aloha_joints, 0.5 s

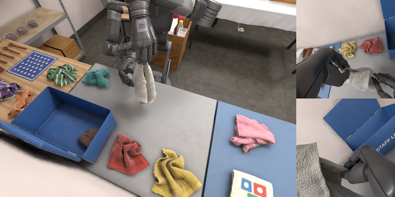R joints 41 6 -49 106 -26 -69 133, 585 39 1003, 72 66 -21, 67 -74 0, 0, tips 12 37 125, 17 52 126, 4 51 125, -12 47 122, -28 49 109. L joints 110 16 -75 75 63 -106 75, 582 84 1153, 0 0 -100, -91 -41 0, 2, tips 13 -43 122, 20 -60 125, 4 -60 125, -12 -55 122, -28 -57 109. Torso joints 260. Base. Camera 978 214 1514, -53 -13 -84, -24 97 0
[1.924, 0.280, -1.316, 1.312, 1.092, -1.851, 1.304, 0.02, 0.013, -0.043, 0.122, 0.020, -0.060, 0.125, 0.004, -0.060, 0.125, -0.012, -0.055, 0.122, -0.028, -0.057, 0.109, 0.712, 0.109, -0.854, 1.843, -0.459, -1.202, 2.319, 0.00, 0.012, 0.037, 0.125, 0.017, 0.052, 0.126, 0.004, 0.051, 0.125, -0.012, 0.047, 0.122, -0.028, 0.049, 0.109, 0.260, 0.000, 0.000, 0.000]

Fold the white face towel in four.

[1.904, 0.346, -1.293, 1.376, 1.108, -1.798, 1.204, 0.00, 0.017, -0.054, 0.117, 0.020, -0.051, 0.122, 0.004, -0.056, 0.123, -0.012, -0.055, 0.122, -0.027, -0.057, 0.109, 0.790, 0.159, -0.837, 1.884, -0.262, -1.260, 2.147, 0.00, 0.017, 0.063, 0.115, 0.019, 0.037, 0.120, 0.005, 0.045, 0.122, -0.012, 0.048, 0.122, -0.028, 0.049, 0.109, 0.260, 0.000, 0.000, 0.000]
